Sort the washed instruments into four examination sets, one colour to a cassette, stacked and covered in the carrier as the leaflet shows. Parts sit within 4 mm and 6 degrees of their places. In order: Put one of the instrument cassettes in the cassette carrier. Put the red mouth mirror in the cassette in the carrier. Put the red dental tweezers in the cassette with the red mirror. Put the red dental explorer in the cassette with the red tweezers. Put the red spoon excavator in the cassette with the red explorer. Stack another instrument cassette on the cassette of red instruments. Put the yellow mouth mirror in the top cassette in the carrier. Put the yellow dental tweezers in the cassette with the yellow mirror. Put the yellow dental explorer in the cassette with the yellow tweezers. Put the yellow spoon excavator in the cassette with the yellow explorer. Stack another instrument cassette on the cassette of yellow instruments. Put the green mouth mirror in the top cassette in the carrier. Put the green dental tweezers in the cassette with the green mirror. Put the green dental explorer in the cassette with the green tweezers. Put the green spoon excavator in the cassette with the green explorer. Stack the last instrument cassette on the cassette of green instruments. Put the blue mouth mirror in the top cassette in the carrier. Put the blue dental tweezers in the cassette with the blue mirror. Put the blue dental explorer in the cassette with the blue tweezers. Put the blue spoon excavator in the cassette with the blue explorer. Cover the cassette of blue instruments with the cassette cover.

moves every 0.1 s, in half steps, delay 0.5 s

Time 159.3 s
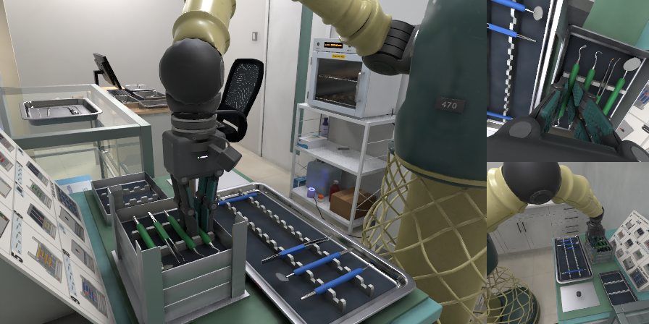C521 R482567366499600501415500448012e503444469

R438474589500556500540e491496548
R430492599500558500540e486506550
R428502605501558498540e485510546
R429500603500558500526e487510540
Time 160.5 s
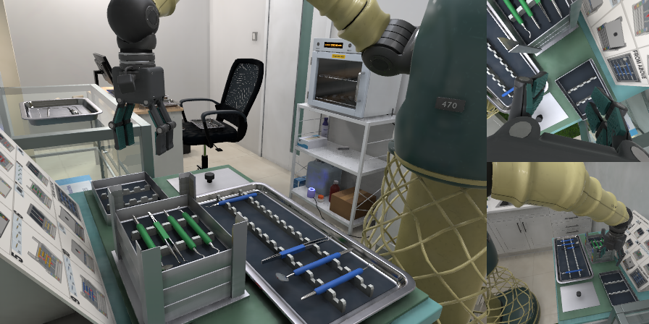C521 R450550411500600499407501536078e503431505

R498562508502530501500
R501536503499516502500
R504516501
R506508502
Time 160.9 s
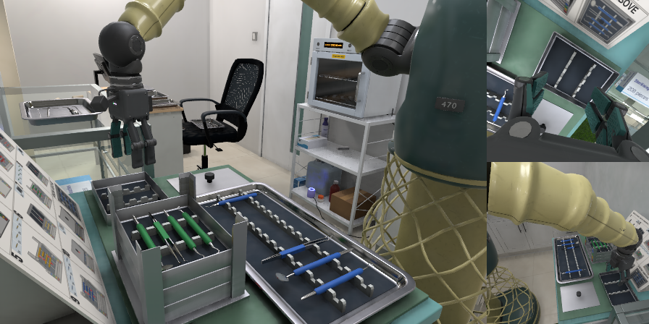C521 R440564425500600500433500574078e501434507

R502504501
hold
hold
hold
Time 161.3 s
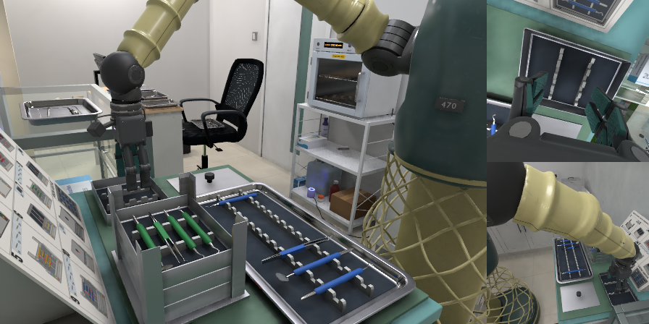C521 R439576426500600500449500586078e499438501

hold
hold
hold
R502510501
R502524501
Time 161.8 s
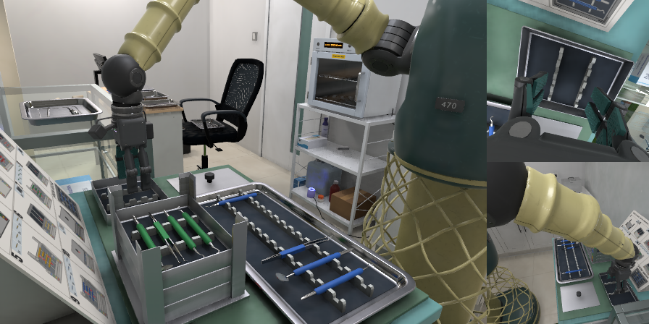C521 R439576426500600500448500586078e499439500

R502534501
R502534501
R502526501
R502514501
R504506501
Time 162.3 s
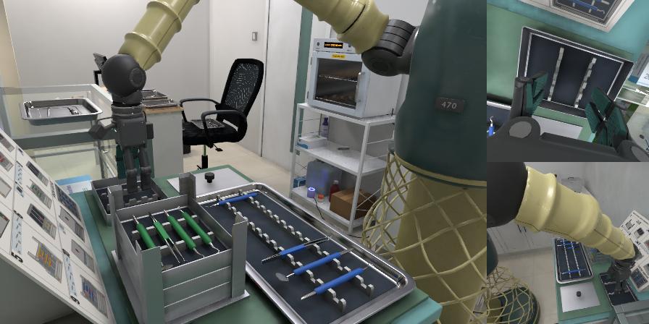C521 R439577426500600500448500586078e498439500

R504502501500500500480
hold
hold
hold
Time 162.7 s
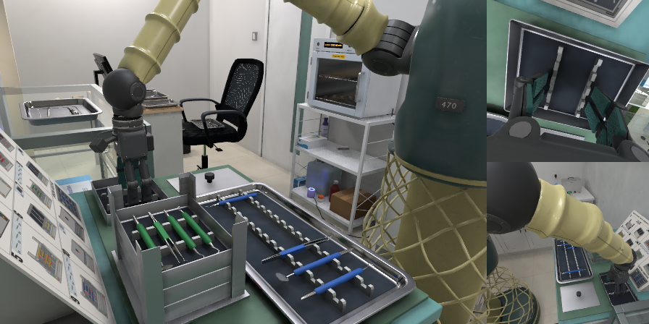C521 R438584426500600500448500586078e497443497

R504496501
R502484501
R502468501
R502450501e501498498
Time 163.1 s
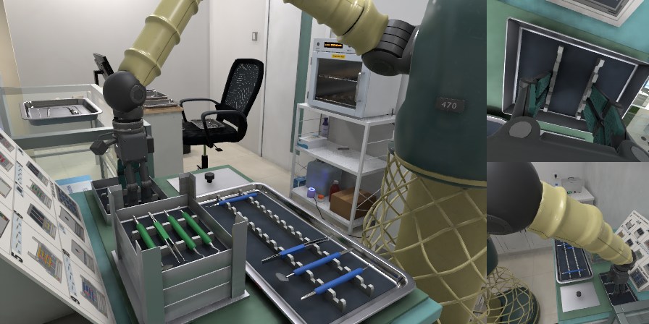C521 R438585426500600500448500586066e496443497

R502434501e504492501
R504414499e510482503
R507398492e517472499
R517390472e520468483
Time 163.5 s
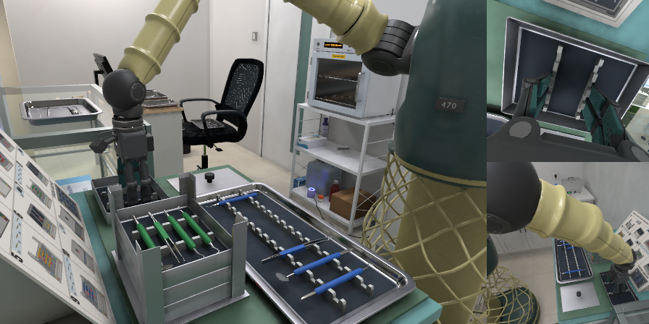C521 R438583426500600500448500586066e497443497

R533396450e522472465
R547420425e520480439
R557448407e516492419
R563474396e510504404
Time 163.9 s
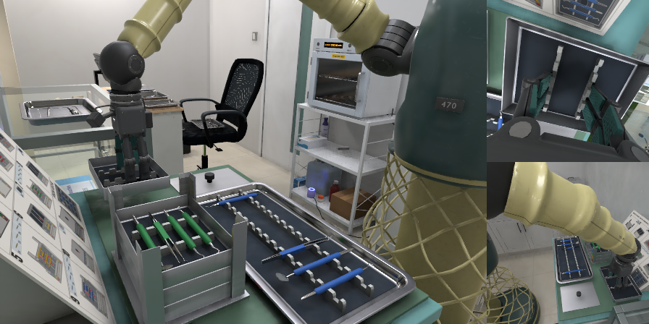C521 R439567426500600500448500586066e500436502

R566492393e508514397
R568498394e509518396
R568498394e510524396
R568498394e512528397
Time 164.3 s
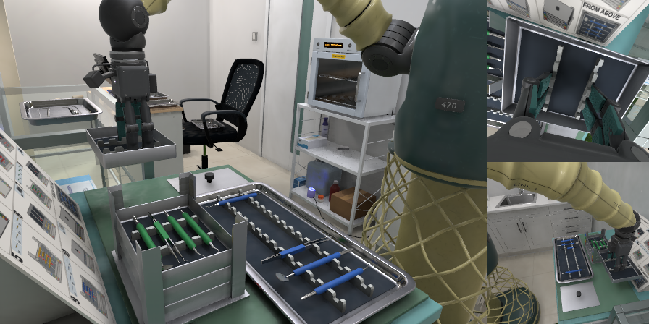C521 R446548413500600500448500586066e508425500

R565500397499500502500e514530399
R558500405e511532407
R551500422
R532508454
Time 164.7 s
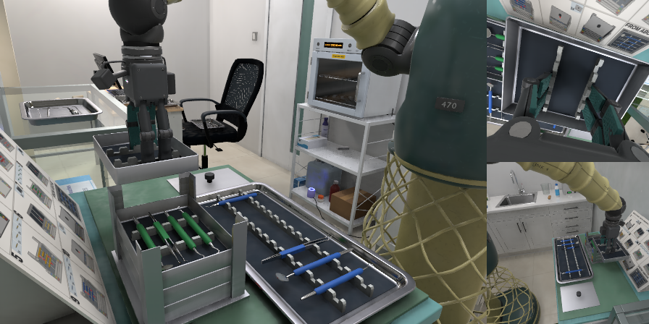C521 R460546390500600500448500586066e513422483

R515514480
R506512496
R501508503
hold
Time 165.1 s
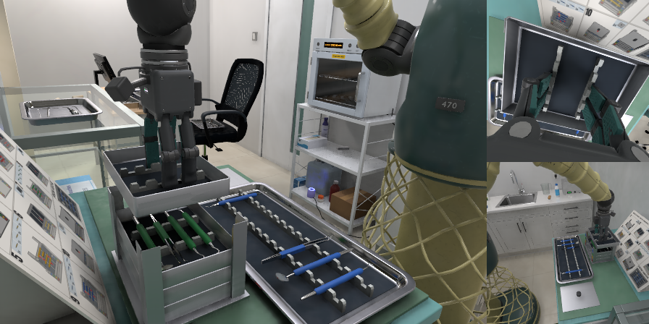C521 R473546367499600501449499586066e519423465

hold
hold
hold
hold
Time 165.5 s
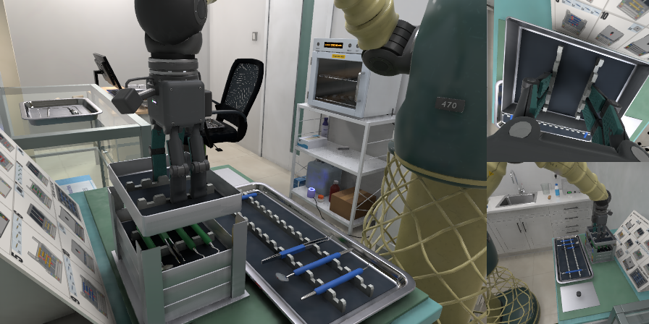C521 R476548363499600500448500586066e520425459

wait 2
R504510501498502499500
R504522501
R502532501
R502536501
R503540503
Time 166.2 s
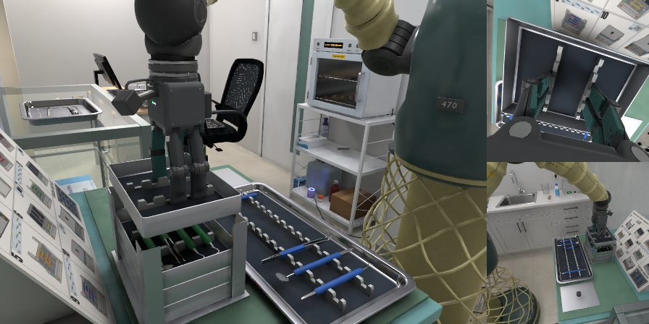C521 R476549363499600500448500586066e520425459

R503540503
R502530501e480546477
R502516501
R501506503
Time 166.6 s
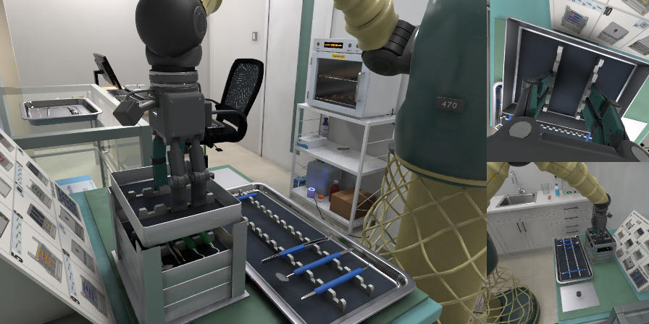C521 R476553363500600499449500586066e519427458

R503502503500500500510
R504502501500500500508
hold
hold
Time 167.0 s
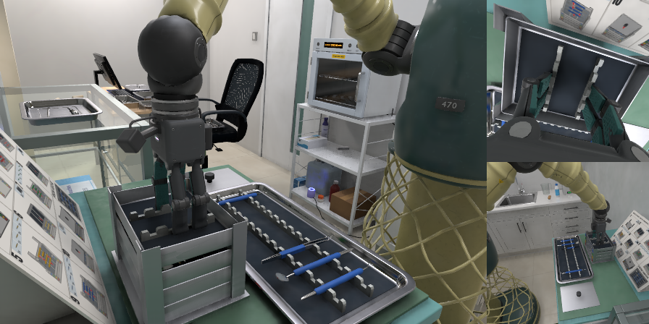C521 R476561363500600500449500586066e517431455

R501496503
R502484501
R506466502
R523444501
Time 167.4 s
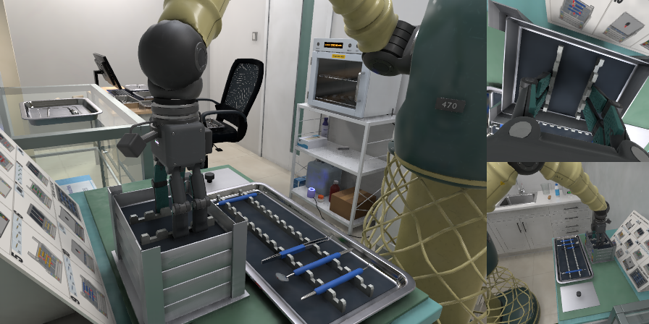C521 R476562363500600500449500586075e517432455

R547430503499500502460
R584448502499500502460
R615476501500500500460e533474483
R628494501501500498462
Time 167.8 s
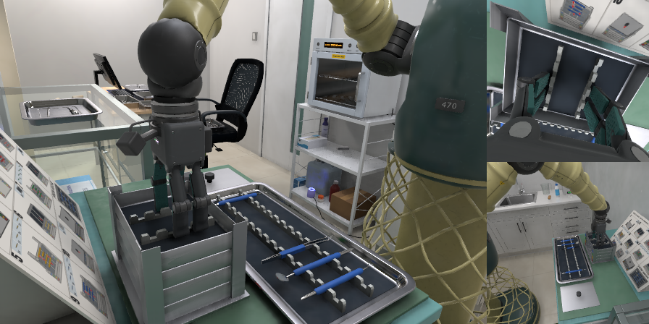C521 R476561363500600500449500586074e517431455

R628502501
R627514503500500500500
R623532502e537500449
R605562500e520524437
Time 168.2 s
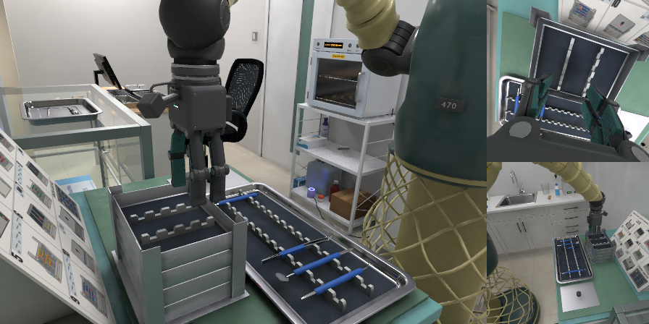C521 R486549363499600499449500586051e525420458

R579588502e509544425
R547600503e495558425
R525592502e481564435
R511566504e477556455
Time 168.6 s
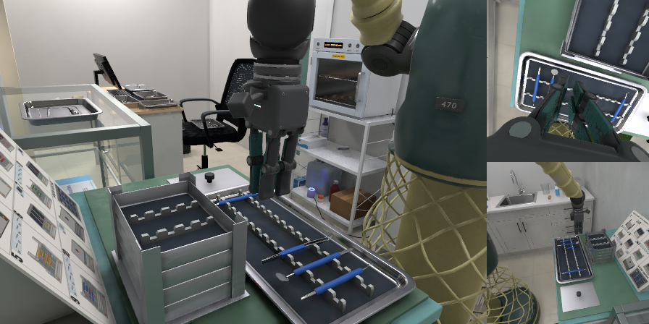C521 R514549363499600499449500586013e538411454

R505538504e478544472
R501518503e478532482
R499510502e479528487
Re482524490
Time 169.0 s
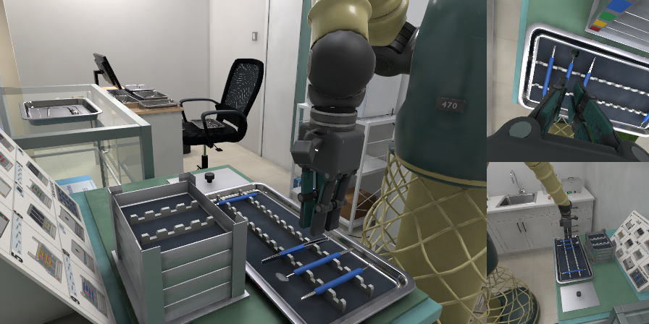C521 R531566363499600499449500586013e545414442

hold
hold
R504500501
hold
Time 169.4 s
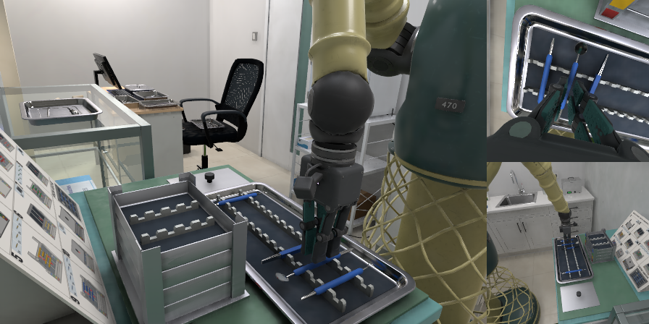C521 R532576363499600499449500586013e544420436

hold
hold
hold
hold
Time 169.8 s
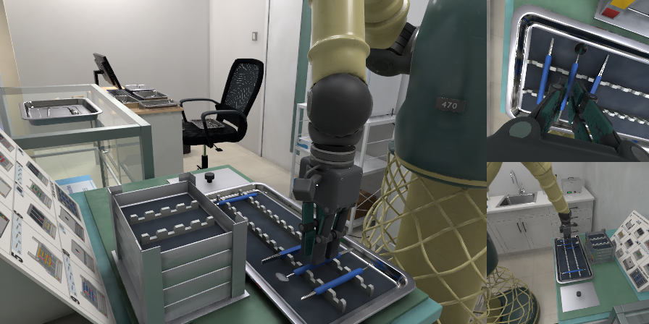C521 R532577363499600499449500586013e544420435

hold
R501514503
R501526504499498502500
R499526502
R502516501500500500500
R502508501
R501502503500500500493
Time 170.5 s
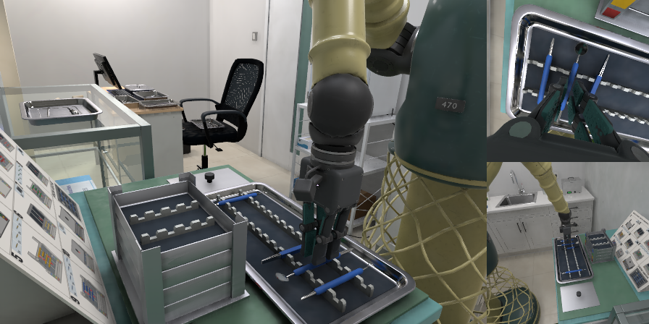C521 R532577363499600499449500586013e544420435

hold
hold
hold
R502498501
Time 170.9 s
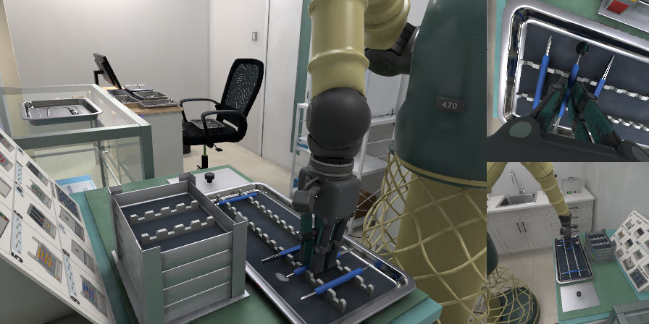C521 R532582363499600499449500586013e544422432

R502486501
R502470501500498500504e479506514
R501448503500486500500e472496529
R499430502500474500500e467490544
R489412501500458500500e454490559
